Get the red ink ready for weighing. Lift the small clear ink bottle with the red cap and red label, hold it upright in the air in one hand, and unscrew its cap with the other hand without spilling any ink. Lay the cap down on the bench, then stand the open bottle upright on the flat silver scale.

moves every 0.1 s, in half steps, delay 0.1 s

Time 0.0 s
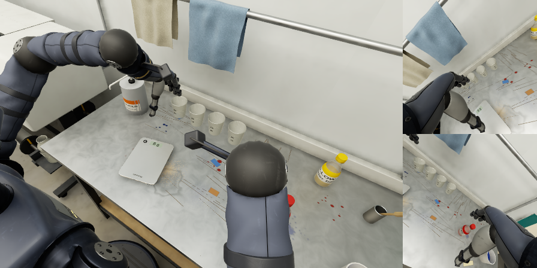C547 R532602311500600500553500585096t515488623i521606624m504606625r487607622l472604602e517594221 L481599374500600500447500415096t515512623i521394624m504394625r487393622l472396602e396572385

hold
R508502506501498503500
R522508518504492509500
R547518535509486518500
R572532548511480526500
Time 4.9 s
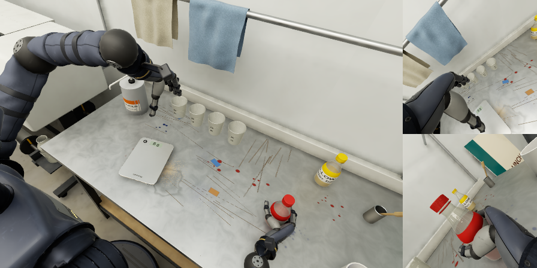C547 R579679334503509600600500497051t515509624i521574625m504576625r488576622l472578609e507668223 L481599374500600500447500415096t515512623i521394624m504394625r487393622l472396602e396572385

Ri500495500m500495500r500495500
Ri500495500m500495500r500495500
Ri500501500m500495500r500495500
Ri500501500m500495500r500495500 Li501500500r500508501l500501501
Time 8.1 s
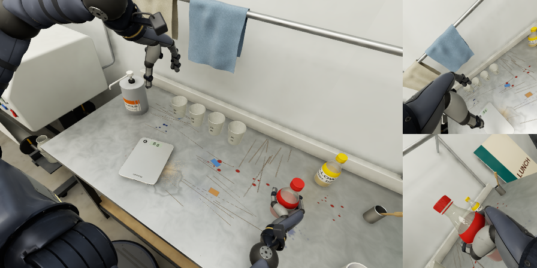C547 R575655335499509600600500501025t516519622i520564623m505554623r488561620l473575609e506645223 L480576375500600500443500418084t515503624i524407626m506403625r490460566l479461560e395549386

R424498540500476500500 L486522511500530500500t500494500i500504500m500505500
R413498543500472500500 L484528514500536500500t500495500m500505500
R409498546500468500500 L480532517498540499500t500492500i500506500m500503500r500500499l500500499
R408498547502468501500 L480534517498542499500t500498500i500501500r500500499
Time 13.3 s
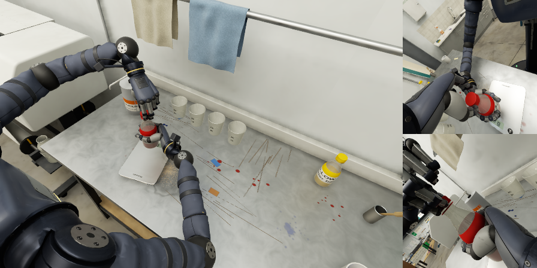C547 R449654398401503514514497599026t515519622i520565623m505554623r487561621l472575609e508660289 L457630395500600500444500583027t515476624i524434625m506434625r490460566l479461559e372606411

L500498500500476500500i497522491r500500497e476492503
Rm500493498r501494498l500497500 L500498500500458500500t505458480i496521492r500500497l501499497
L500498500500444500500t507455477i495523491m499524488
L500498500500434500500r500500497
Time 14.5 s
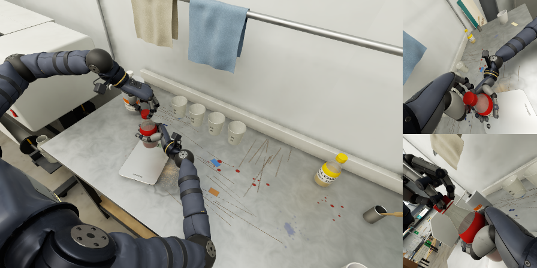C547 R449654397401502512512497599026t516519622i520565623m505555624r488560620l472574609e508660289 L457630395500600499400500492017t500468621i527439624m499433625r490459557l478459552e356599412

hold
Ri500482495 Lt524458477i493525489m504524488r499499499
Ri499484496l500496500 L502498496500490500500t511459477i492533486m503517491
L500498496500472500500t501459478i491535485m502512493
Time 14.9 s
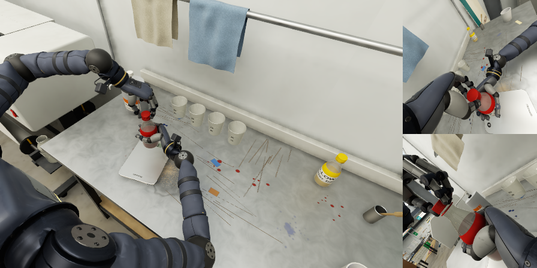C547 R449654397401502514513496599025t513518622i522563623m505554624r488561620l473575608e507661288 L457630396500600500401500489019t528470623i532431625m506442623r490458556l478458551e356599412

Rt505542488i499487497l499496500 L501498494502458501500
L502496496502450501500t498459479m501510494r500499500
L503496495500458500500t495459479i494534485
L503496495500478500500
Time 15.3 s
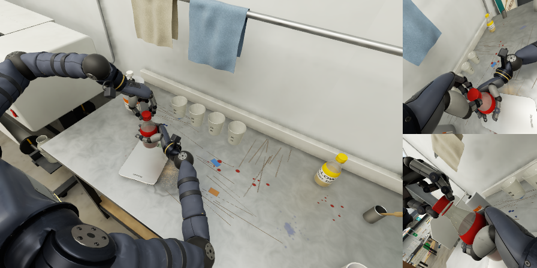C547 R449654397401502514514496599026t514518622i521564623m505554624r488561620l473575608e507661288 L457630396501600500409501458018t531470623i524430626m505444622r490457556l478458551e358597412

Lt492459479i495534486m500508495
Rt505542487
Lt492459479
Lt496476491i497520494m501506497
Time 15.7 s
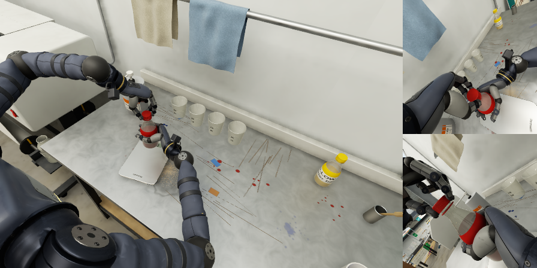C547 R449654397401502514514496599026t514518622i521564623m505554624r488561620l473575608e507661288 L457630396501600500412501453019t527470623i524429626m504443623r490457556l478458551e360596412

Lt501498500i501502500m501501500
Lt502502500i502499500m501499500
Lt501502500i501498500m501497500
Lt500502499i501497499m500496499
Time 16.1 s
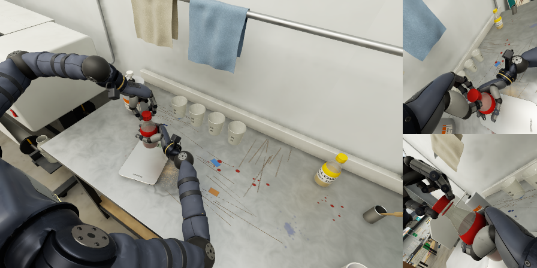C547 R449654397401502514514496599026t514518622i521564623m505554624r488561620l473575608e507661288 L457630396501600500412500453023t528473624i526428626m504442623r490457556l478458551e360596412

Lt497507500i500494500m500490501r500501502l500501501
Rt506542487l499496500 Lt491509500i499495499m501486501r500502503l500502504
Lt488508501i498499500m501485502r501503505l501503504
Ri500484496m500493497 Lt491503501i498503500m502493501r500501506l501501505
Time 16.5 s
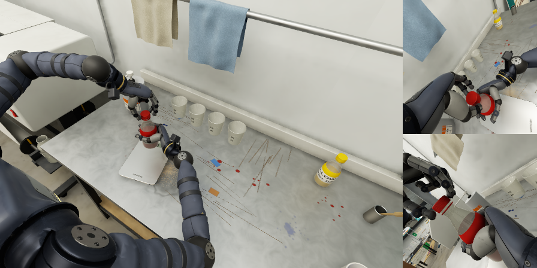C547 R449654397401502514514496599026t516518622i521565624m505554624r488560620l472574608e507661288 L457629395501600500412501453039t523480624i525423625m505430624r490458558l478460553e360596412

Lt495499501m501499501r500500504
Lt498498500r500500504l500500503
Lr500500502
Lr500500502l500500502
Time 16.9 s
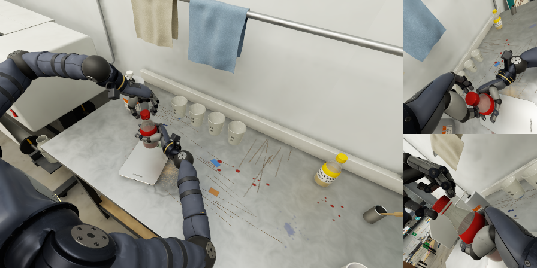C547 R449654397401503514514496599026t516518622i522565624m504554624r488560620l472574608e508660288 L457629395501600500412500453040t516481625i524426626m506426625r490459564l478461557e360596412

Lr500500502
Ll501500501
Rt503542487l501497500 Lt499493500i500506500m500505500
L499502502t499490500
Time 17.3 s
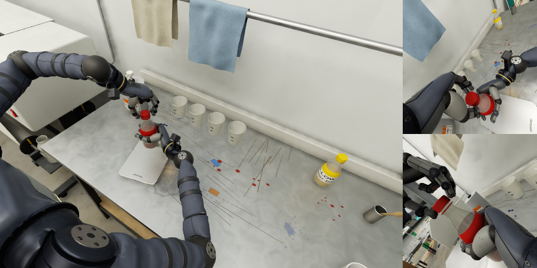C547 R449654397401503514514497599026t516518622i522565624m504554624r488560620l472574608e508660288 L457629395500600500412500453040t516481624i524426626m506426625r490459566l478460559e360596412

Lt500496500i500506500m500505500
Lt500502500i500506500m500505500
Lt500494499i499504499m500503499
Lt502473492i498512497m500510496r500500498l500500498
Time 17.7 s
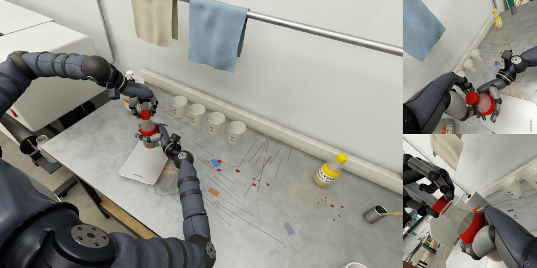C547 R449655397401503514514497599026t516518622i522565624m504554624r488560620l473574608e508660288 L457630396500600500412500453030t515477625i524433626m506433625r490460566l479461559e360596412

R500498500501504498500 L498500499500494500500t505457482i497518493m499517492r500500497
R500498500501512498500 L498500499500482500500t506455478i497522492m499519491l501500497
R501500503500522500500 L500500500500464500500t506458481r500500497
R501500503501534498500 L501498498499444502500t506462483m500517493r500500497l501499498e545476496
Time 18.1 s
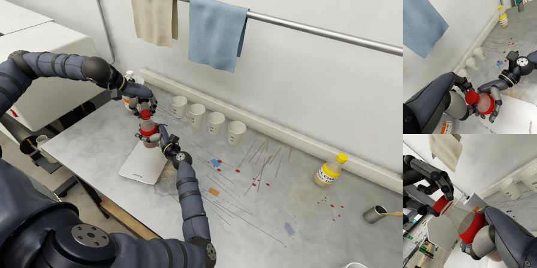C547 R449655398402503520520497598026t516518622i522565624m504554624r488560620l473573608e508660287 L457630396500600500417500444024t514472624i524432626m505435624r490460563l479461557e361596412

R502498505501540498500 L501498498502432501500t505465486i498519494m501515494l500500498
R501496503501540498500e564426515 L501496498502432501500t505470489i498517495m501512496r500500497l500500498
R504496502503538499500e557420529 L503498499500436500500t504475492i498514496m501509497l500500498e559476490
R505500503501542498500 L502502501500432500500t504480494i498510497m500507497r500500497l500499498e560450484
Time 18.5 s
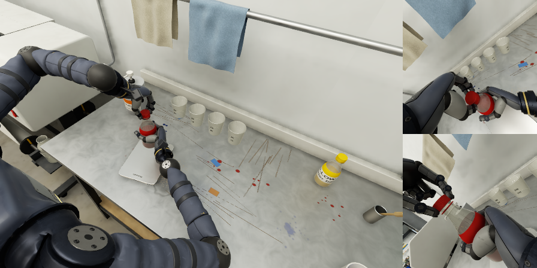C547 R450654400412503547547497588026t516518622i522565624m504554624r488560620l473573608e516653286 L457629395500600500453500412025t513473624i524433626m506434625r490460560l479460554e371592411

R504500505499546497500 L500502500499424502500t504482495i499509498m500506498r500499497l500499498e564418472
R504498505499550497500 L498498499501418503500t504484496i499508498m500505498l500499498e564410463
R504498502500550496500e470524527 L499498497501418503500t505483496m500506498e563416456
R504500502499550497500 L500500500500418500500t505480494i498510497m500508497r499499499l500499499e560422450
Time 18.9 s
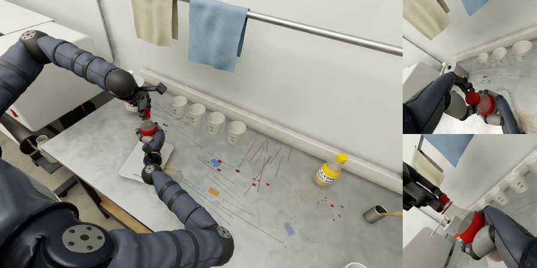C547 R452654402433503574574497567026t516518622i522565624m504554624r488559620l473573608e518648291 L457629395500600500509500400026t513474624i524433626m506434625r491459557l479459552e385577405

R504500505501550498500 L499500502500418500500t505477493i498512497m500509497e558428444
R504498505501550498500 L499498502500418500500t505476492i498512496m500510496r499499499e557440442
R506496501501550498500 L500496500500418500500t506473491i498514496m500511496r500498499e552456446
R505498498501550498500 L500498500500418500500e546480458
